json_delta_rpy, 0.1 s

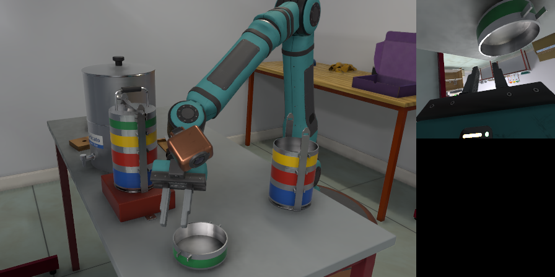R 813 242 81, 54 54 -64, -71 71 0, 30. Camera 1166 758 481, -61 -72 -34, -77 64 2

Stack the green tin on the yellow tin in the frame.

{"arm": {"position": {"x": 0.0, "y": -0.1, "z": -11.6}}}
